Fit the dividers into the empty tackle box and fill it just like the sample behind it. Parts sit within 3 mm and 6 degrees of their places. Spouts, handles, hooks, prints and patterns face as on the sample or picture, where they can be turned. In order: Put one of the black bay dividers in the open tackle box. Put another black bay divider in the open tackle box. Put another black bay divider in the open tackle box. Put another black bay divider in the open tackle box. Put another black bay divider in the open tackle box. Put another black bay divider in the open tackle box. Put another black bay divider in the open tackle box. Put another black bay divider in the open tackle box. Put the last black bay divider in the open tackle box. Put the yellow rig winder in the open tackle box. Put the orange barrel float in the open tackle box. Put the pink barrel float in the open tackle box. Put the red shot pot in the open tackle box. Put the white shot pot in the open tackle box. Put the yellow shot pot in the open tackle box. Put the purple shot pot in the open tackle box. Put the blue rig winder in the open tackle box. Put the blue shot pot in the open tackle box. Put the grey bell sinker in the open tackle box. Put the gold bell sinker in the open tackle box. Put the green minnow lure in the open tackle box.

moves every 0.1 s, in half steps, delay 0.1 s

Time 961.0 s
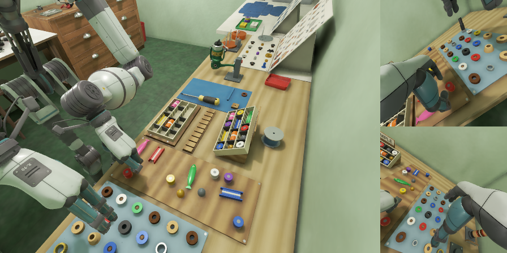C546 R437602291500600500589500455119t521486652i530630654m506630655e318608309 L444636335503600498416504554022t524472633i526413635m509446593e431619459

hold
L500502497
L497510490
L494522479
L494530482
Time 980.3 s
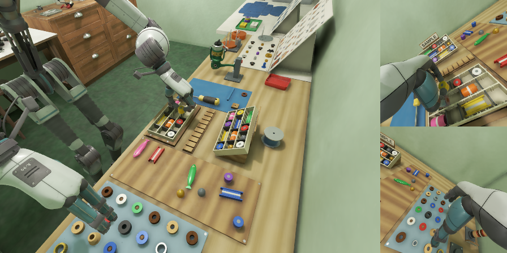C546 R437602291500600501589500455119t521486652i530630654m506630655e317608309 L487632407505600498410505544010t524464633i526423635m509445579e440594536

L507514563500502500500
L502512532
hold
hold
L502500499
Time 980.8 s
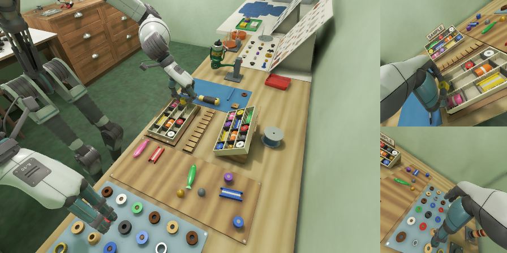C546 R437602291500600500589500455119t521486652i530630654m506630655e317608309 L488634419505600498411505545010t524464633i526423635m509445579e438587545

hold
hold
L498506501
L497512502
L497518502
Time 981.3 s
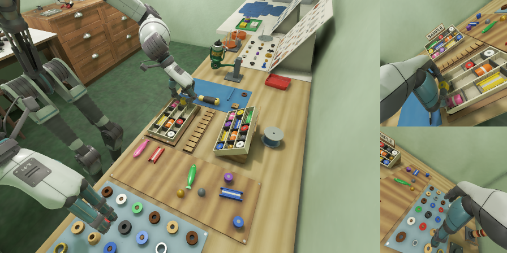C546 R437602291500600500589500455119t521486652i530630654m506630655e318608309 L488635419505600498411505544010t524464633i526423635m509445579e437588545

L498516501
L500512500
hold
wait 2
Lt500498499i500503499
Lt500500501i500501500
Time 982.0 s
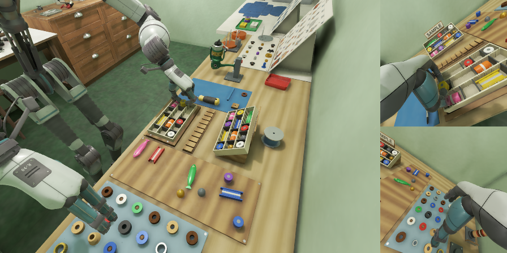C546 R437602291500600500589500455119t521486652i530630654m506630655e318608309 L488638419505600498411505544010t524464633i526423635m509445579e436588545

Lt500501500i500499500
hold
Lt500501499i500499499
Lt500502499i500499499
Lt500506502i499495500m500500501
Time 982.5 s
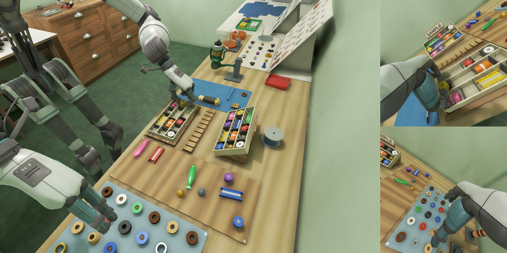C546 R437602291500600500589500455119t521486652i530630654m506630655e318608309 L488638419505600498411505544012t524466633i526421635m509445579e436588545

Lt500508501i499491500m500501506
Lt500505500m500500507
Lt500501499i499496500m500500508
Li500499500m500500508
hold
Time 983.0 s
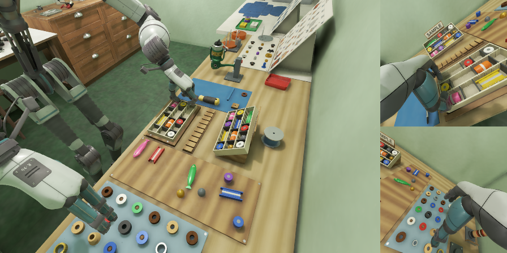C546 R437602291500600500589500455119t521486652i530630654m506630655e318608309 L488638419505600498411505544023t524473633i525412635m509446586e436588545

L499488496t500499500m500500504
L500468487
L502462458500504500500
L507474415500506500500e537542418
L508490384501508502500
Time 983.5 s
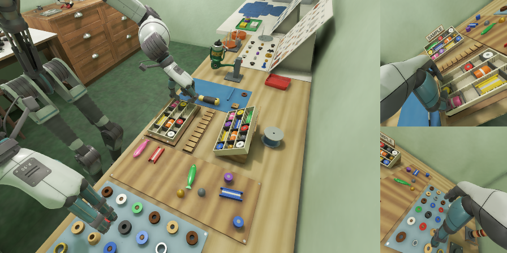C546 R437602291500600500589500455119t521486652i530630654m506630655e318608309 L488633415505600498411506545022t524471633i525412635m509446592e438590542

L510494370500508500500
L509498369500510500500
L509500369500510500500e533538370
L509498369500510500500e532528373
L509498369497508500500e526520375
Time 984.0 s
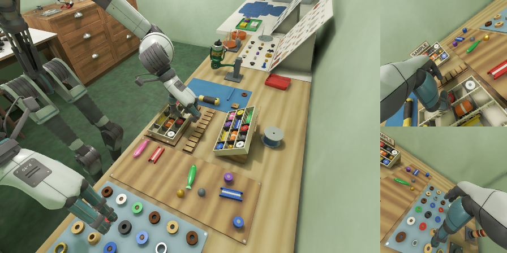C546 R437602291500600500589501455119t521486652i530630654m506630655e318608309 L490632383504600498415504552022t524471633i525412635m509446593e448603509

L510500370497508500500e522514379
L510500370497508500500e520506380
L524500375500510500500
L541500381499510498500
L568498398497510500500
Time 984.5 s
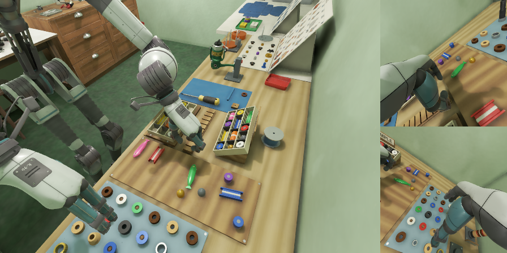C546 R437602291500600500589500455119t521486652i530630654m506630655e318608309 L494632349503600498419504559022t524471633i525412635m509446593e455606477

L593500421497512500500e538464432
L614500448497510500500e546456451
L623506469497508500500e542456467
L607514484497506500500
L576520493497506500500
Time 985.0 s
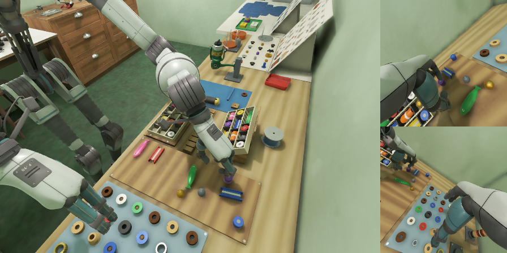C546 R437602291500600500589500455119t521486652i530630654m506630655e318609309 L517632330503600498425503566022t524471633i525412635m509446593e465596458

L542522498
L518514501
hold
L501500504
hold
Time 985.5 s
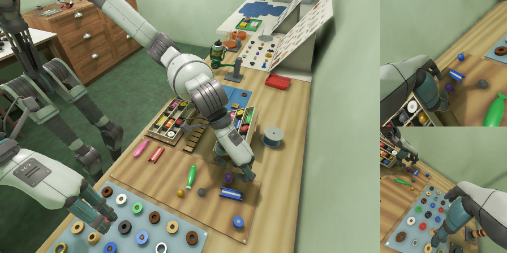C546 R437602291500600500589500455119t521486652i530630654m506630655e318608309 L528635329503600497427504568022t524471633i525412635m509446593e467593455

L498508497
L493518488499500498500
L489528486
L493532491
L498526497
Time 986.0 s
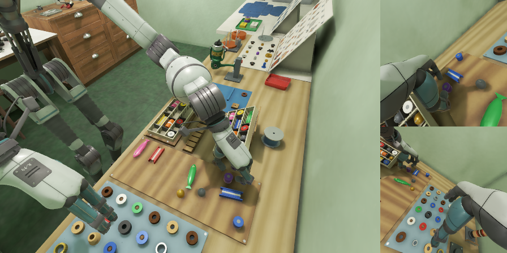C546 R437602291500600500589500455119t521486652i530630654m506630655e318608309 L527639327503600497427505568022t524471633i525412635m509446593e465595454

L501514502
hold
hold
hold
Lt500497500i500504500
Lt500495500i500505500
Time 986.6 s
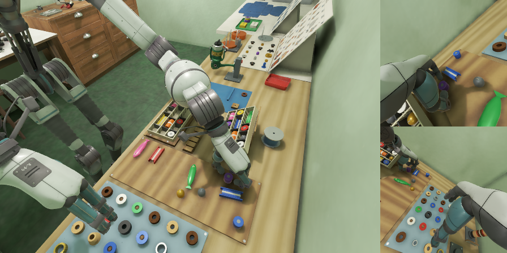C546 R437602291500600500589500455119t521486652i530630654m506630655e318608309 L527642327503600497427505568022t524471633i525412635m509446593e464596454

Li500505500
Li500505500
Li500505500
Lt500499500i501505500
Lt500498500i501505500
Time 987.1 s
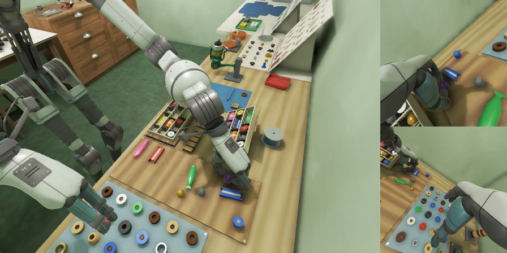C546 R437602291500600500589500455119t521486652i530630654m506630655e318608309 L527642327503600497427505568013t524466633i526420635m509446593e464596454

Lt500499500i500501500
Li500501499
Lt500497498i500503498m500500497
Lt501496498i501505498m500501496
hold
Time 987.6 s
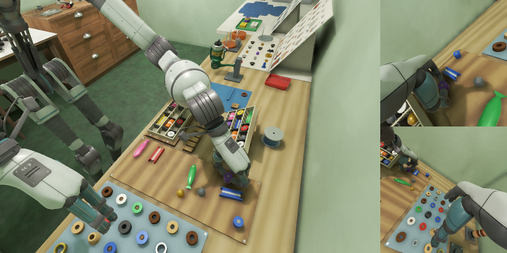C546 R437602291500600500589500455119t521486652i530630654m506630655e318608309 L527642327503600497427505568011t524465633i526422635m509446592e464596454

L500486500t501495499i501506498m500500496
L500462500t500495499m500500496
L483448501500498500500i501506498m500500496
L449454507500496500500m500500496e498504514
L417472514500494500500e484520525
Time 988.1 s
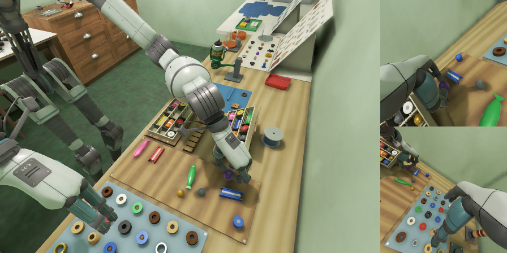C546 R437602291500600500589500455119t521486652i530630654m506630655e318608309 L524634327504600496426505567009t524465633i526423635m509446585e465595455

L398486519500492500500m500500496
L394498533501490502500
L401502552503490500500
L418500574503490500500m500499498e469532568
L432502592501492502500e473524582
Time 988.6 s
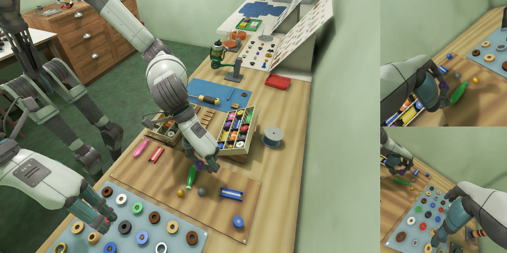C546 R437602291500600501589500455119t521486652i530630654m506630655e318608309 L502631334504600496422506562009t524465633i526423635m509446581e458603463

L446502603501492502500e474518594
L457502607503492500500m500499499e475512598
L462502611503492500500e475506601
L465502611503492500500e475502604
L467502613501490502500e473496605
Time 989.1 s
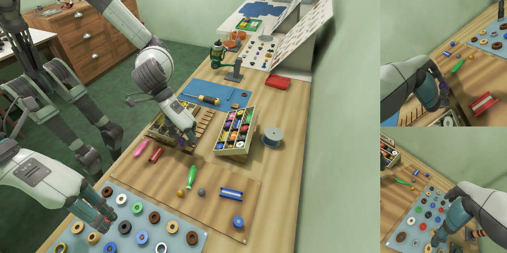C546 R437602291500600501589500455119t521486652i530630654m506630655e318608309 L488631360505600497417506556010t524465633i526423635m509445579e450608488

L468502612501490502500
L467502613503492500500
L467502613503492500500
L467504613503492500500e467468610
L467506610501492502500e467458610
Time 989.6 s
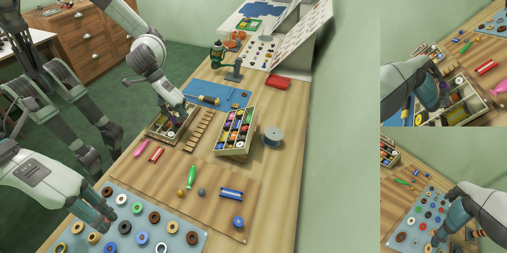C546 R437602291500600501589500455119t521486652i530630654m506630655e318609309 L479631389505600497413506550010t524465633i526423635m509445578e442605516

L472510593501492502500e469460596
L480518569
L488516540502496499500
L495510517
hold
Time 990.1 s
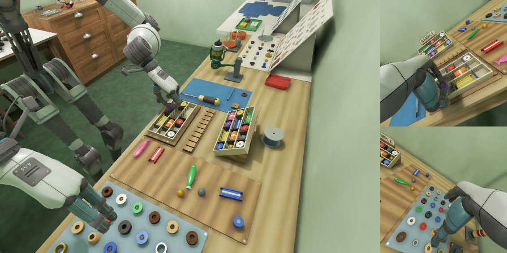C546 R437602291500600500589500455119t521486652i530630654m506630655e318608309 L472634410505600498411506545010t524465633i526423635m509445578e434596537

hold
hold
L500506497501500502500
L502512496501502504500
L502516496
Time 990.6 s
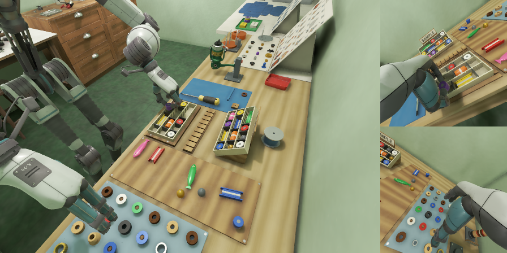C546 R437602291500600500589500455119t521486652i530630654m506630655e318608309 L472635410505600498410506544010t524465633i526423635m509445578e434597537

L502518499
L500512500
L500504500
hold
hold
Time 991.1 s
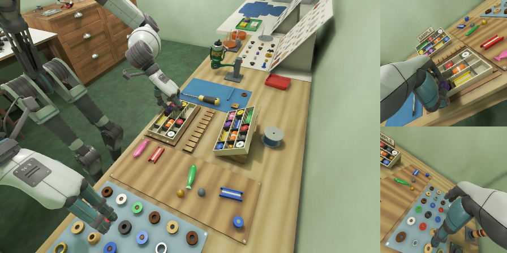C546 R437602291500600500589500455119t521486652i530630654m506630655e318608309 L472638409504600499411504545010t524465633i526423635m509445578e434597537

Lt501496498i501504498
Lt500499500i500501500
Lt500501500i500499500
hold
Lt500501500
Lt500501500i500499500
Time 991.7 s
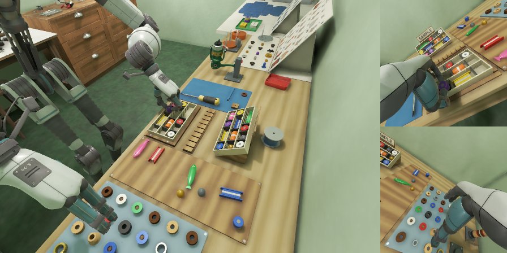C546 R437602291500600500589500455119t521486652i530630654m506630655e318608309 L472638409504600499411504545012t524466634i526421636m509445578e434597537

Lt500504500i500497499
Lt500507500i499491499m500501504
Lm500500507
Lt500502499i499495500m500500507
L500496500t500499500m500500508
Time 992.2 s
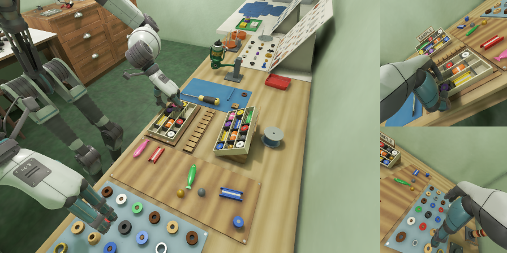C546 R437602291500600500589500455119t521486652i530630654m506630655e318608309 L472638409504600499411504545022t524472634i526414635m509445582e434597537

L502478493500502500500t500498500m500500507
L507460479500508500500m500501506
L519464440500520500500
L531482400500530500500e559514420
L539494375500538500500
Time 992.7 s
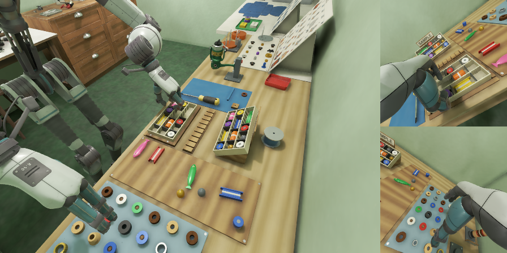C546 R437602291500600500589500455119t521486652i530630654m506630655e318608309 L474632404504600498414504551021t524471634i525413635m509446592e438598532

L541496368500542500500
L540498367498542501500
L539498368497542500500
L540498369497542500500
L543498370496542501500e561476396
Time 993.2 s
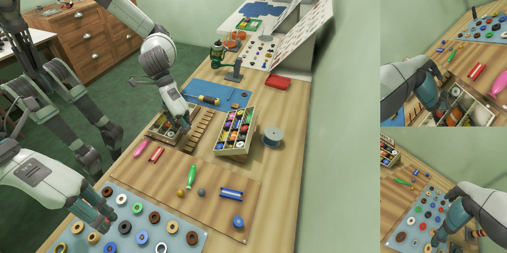C546 R437602291500600500589500455119t521486652i530630654m506630655e318608309 L484632371503600498437503578021t524471634i525413635m509446592e455600505

L551500371497544502500
L562500378497544500500
L575500385497544500500
L588500395496544501500
L601500408497544502500
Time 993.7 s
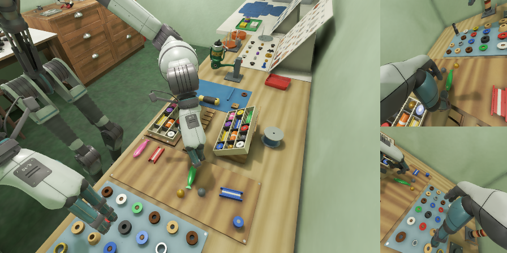C546 R437602291500600500589500455119t521486652i530630654m506630655e318608309 L501631336501600497475503597021t524471634i525413635m509446592e473588470

L608500418497542500500
L605502430497538500500
L597506439497532500500
L577514452497526500500
L552520466499520498500
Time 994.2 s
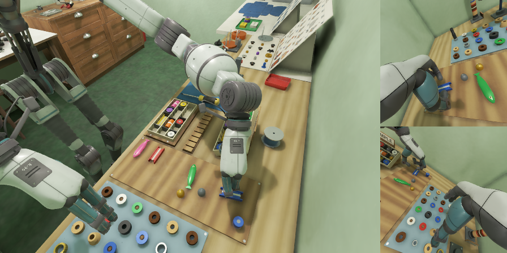C546 R437602291500600500589501455119t521486652i530630654m506630655e318608309 L525632318499600496507504600021t524471634i525413635m509446592e478576445

L529522482499512498500
hold
L503504500
hold
hold
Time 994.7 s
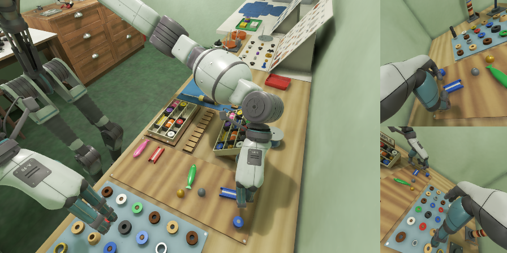C546 R437602291500600500589500455119t521486652i530630654m506630655e318608309 L532635313499600495517505598021t524471634i525413635m509446592e477570431

L500500500
L496500501
L478504504
L461506508502502499500
L452512510
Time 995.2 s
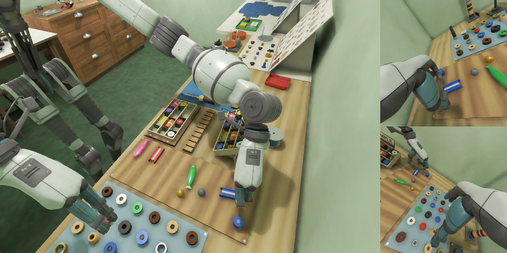C546 R437602291500600500589500455119t521486652i530630654m506630655e318608309 L531635313499600495517505598021t524471634i525413635m509446592e477572433

L456516509
L472528504
L488536501
L497536500
L500534500e497504492
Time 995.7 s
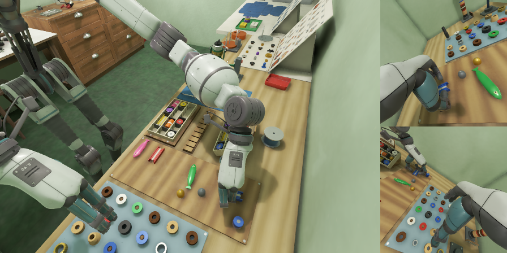C546 R437602291500600500589500455119t521486652i530630654m506630655e318608309 L522641315500600496518504598021t524471634i525413635m509446592e475578439

L500520500
L500506500
hold
hold
Lt500499500i500502500
Lt500496500i500504500
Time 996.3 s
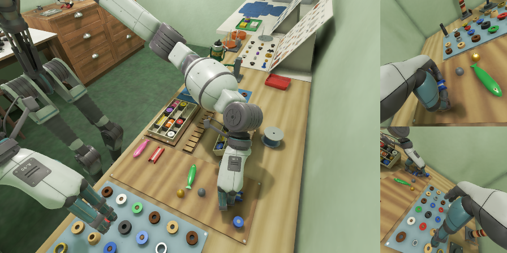C546 R437602291500600500589500455119t521486652i530630654m506630655e318608309 L522645315500600496518504598021t524471633i525413635m509446592e474578438

Li500504500
Lt500496500i500504500
Li500504500
Lt500498500i500504500
Lt500498500i500504500
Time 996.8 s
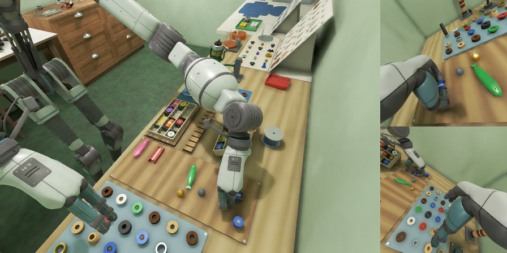C546 R437602291500600500589500455119t521486652i530630654m506630655e318608309 L522645315500600496518504598013t524466633i526419635m509446592e474578438

Lt500497501i500504501
Lt501500500i500501500
Lt500498499i500502498m500500498
Lt501496498i501504497m500501496
hold
L500496500t501496499i501505499m500500496
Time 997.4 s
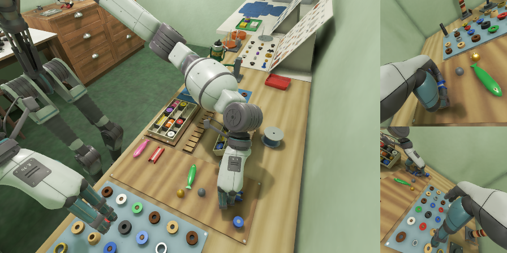C546 R437602291500600500589500455119t521486652i530630654m506630655e318608309 L522645315499600496518504598010t524465632i526421634m509447590e474578438

L500474500t500496499m500500496
L500448500m500500496
L500426500t500495499i501506498m500500496
L493426508500498503500
L473442527498484507500m500500496
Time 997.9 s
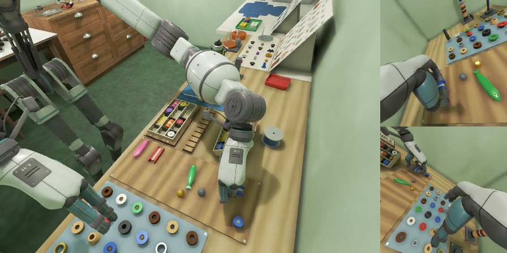C546 R437602291500600500589500455119t521486652i530630654m506630655e318608309 L522634315500600496518504598010t524464633i526422635m509447584e477576440

L448470551494470512500
L429490571491460517500e486556631
L422496582489454519500m500499498e473558638
L422502589488452520500
L426504594488450520500
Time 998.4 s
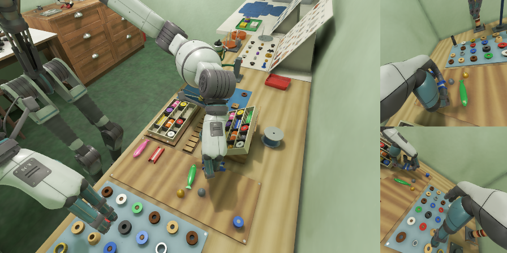C546 R437602291500600501589500455119t521486652i530630654m506630655e318608309 L506628330491599488486511598010t524464633i526422635m509446580e476585466

L437504601489450521500m500498499
L446504606490452520500
L455504611489454519500
L459504613491456517500
L466504616491456517500
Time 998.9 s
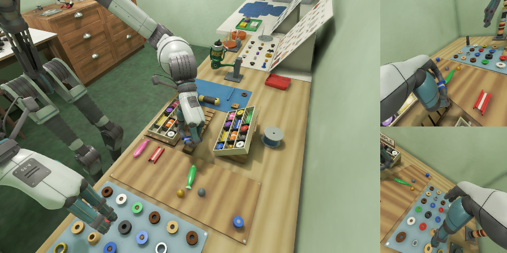C546 R437602291500600501589500455119t521486652i530630654m506630655e318608309 L490628359483594470441515579011t524464633i526422635m509444578e455600506

L469506616492454519500
L467506617490454520500
L467506617491454517500
L469508613492458516500
L472510603493464513500
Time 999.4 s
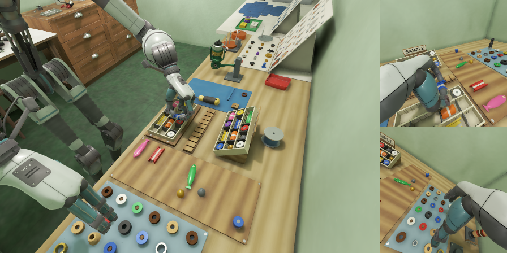C546 R437602291500600501589500455119t521486652i530630654m506630655e318608309 L482628385483588456415510552011t524464633i526422635m509444578e434602528

L479514577494470512500
L487516551497476510500
L494512522499486506500
hold
hold
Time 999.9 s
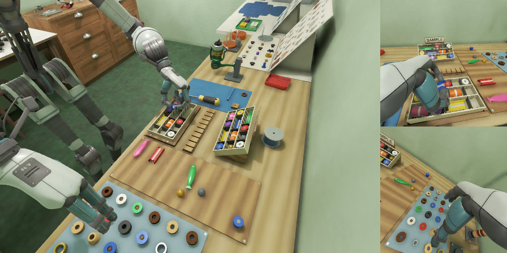C546 R437602291500600501589500455119t521486652i530630654m506630655e318608309 L478630399486585449406504533011t524464633i527422635m509444578e416602541

L500502500
hold
hold
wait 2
L498510504499502498500e503492510
L497518505499504498500e501490514
